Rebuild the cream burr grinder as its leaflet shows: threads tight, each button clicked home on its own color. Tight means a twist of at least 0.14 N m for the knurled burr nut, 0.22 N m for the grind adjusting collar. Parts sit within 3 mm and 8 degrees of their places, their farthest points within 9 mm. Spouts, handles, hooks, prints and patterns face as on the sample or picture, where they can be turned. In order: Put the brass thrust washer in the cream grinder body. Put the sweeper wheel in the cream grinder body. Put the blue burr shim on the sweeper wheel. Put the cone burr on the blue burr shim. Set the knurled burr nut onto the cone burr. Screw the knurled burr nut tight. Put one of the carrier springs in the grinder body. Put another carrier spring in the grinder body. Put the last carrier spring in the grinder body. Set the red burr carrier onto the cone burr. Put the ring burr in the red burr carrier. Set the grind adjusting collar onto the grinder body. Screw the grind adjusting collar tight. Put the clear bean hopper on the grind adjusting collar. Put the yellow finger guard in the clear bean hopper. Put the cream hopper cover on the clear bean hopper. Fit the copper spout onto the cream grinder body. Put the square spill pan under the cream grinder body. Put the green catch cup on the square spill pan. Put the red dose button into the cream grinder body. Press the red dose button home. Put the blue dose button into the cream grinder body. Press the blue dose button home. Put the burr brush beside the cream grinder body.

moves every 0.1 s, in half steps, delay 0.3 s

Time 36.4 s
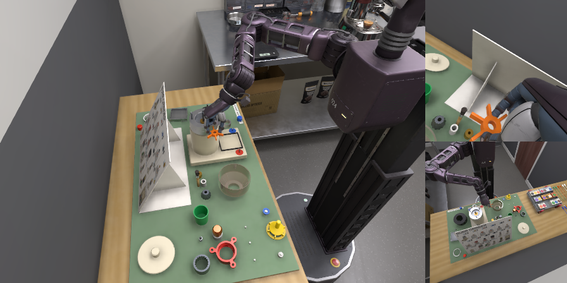C547 R497654412504597476402499482012t512523604i513556605m505538553r492535547l482534543e540599493

R474484571
R481498555
R489514530
R495524511
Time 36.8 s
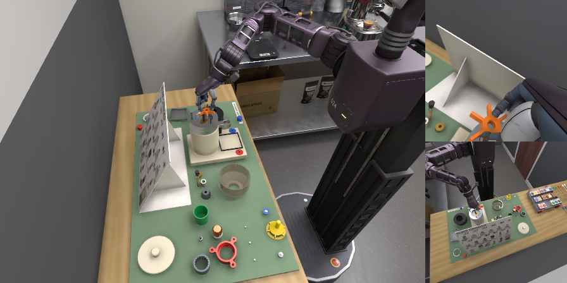C547 R490647431503597476402499482012t513523604i513556605m505538552r492535547l482535543e550598503

R501522498
R502514496
hold
R503500499
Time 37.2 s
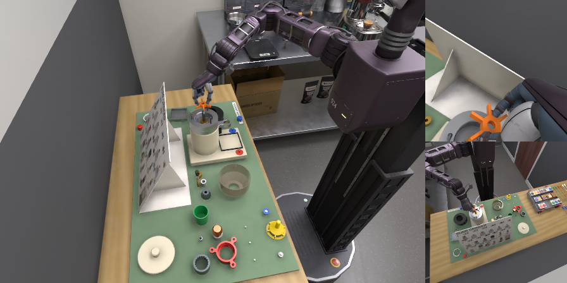C547 R488650437503597476402499482012t513523604i513556605m505538552r492535547l482535543e551599504

hold
hold
hold
hold
hold
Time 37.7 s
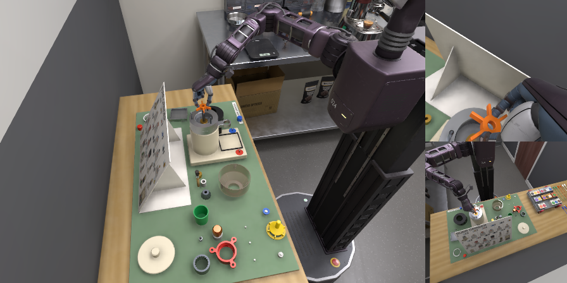C547 R488651437503597476402499482012t513523604i513556605m505538552r492535547l482535543e551600504

R502498496
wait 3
R503502497
R503508497500498500500
R502510496
R501512498502498501500
R501512498
R503512499
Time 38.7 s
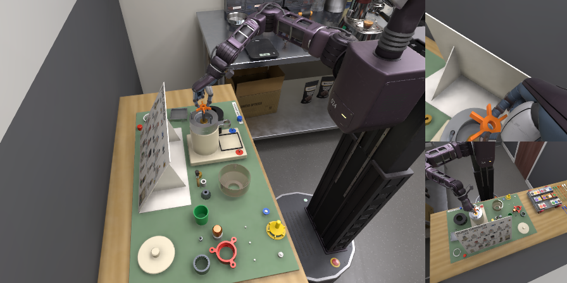C547 R488652437503597476402499481012t513523604i513556605m505538552r492535547l482535543e551600504

R503510499
R503512499
R501512498
R501512498
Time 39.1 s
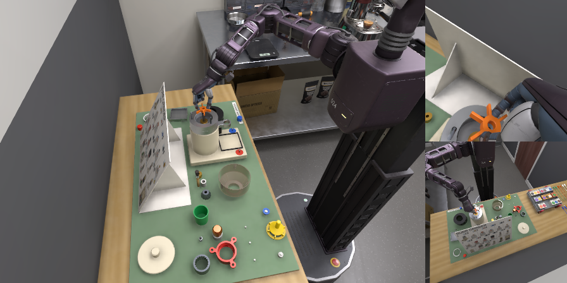C547 R488655437503597477402499481012t513523604i513556605m505538552r492535547l482535543e551601504

R501510498
R501512498
R501512498
R503512497
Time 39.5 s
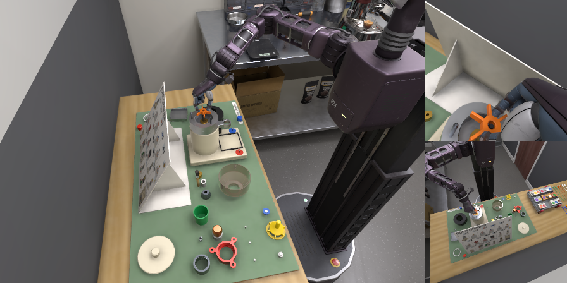C547 R488657437503597477402499481012t513523604i513556605m505538552r492535547l482535543e551602504

R503510497
R502510496
R501510498
R503512499
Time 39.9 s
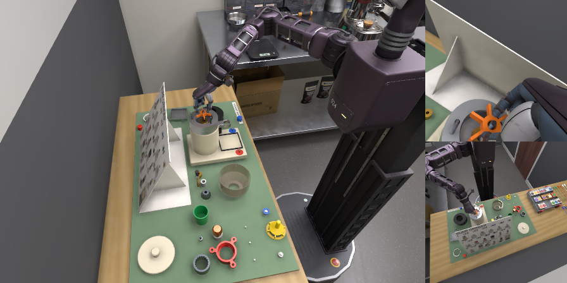C547 R488660437503597477402499481012t513523604i513556605m505538552r492535547l482535543e550603504

R503512499
R501512498
R502510496t500511497r500501500e496498498
R502510496
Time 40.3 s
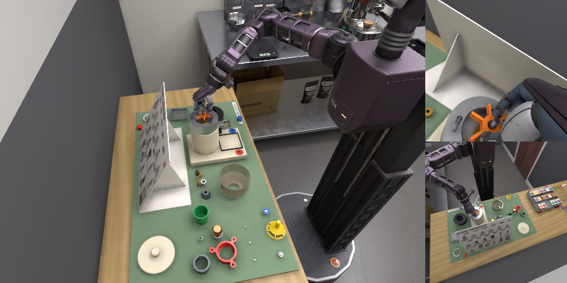C547 R488662437503597477402499481012t513523604i513556605m505538552r492535547l482535543e550604503

R503510499
R503512499
R503512499
R501512498
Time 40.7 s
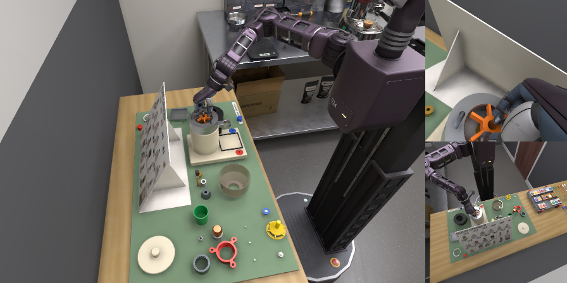C547 R488665437503597477402499481012t512523604i513556605m505538552r492536547l482535543e549604503

R501510498
R501506498
hold
hold
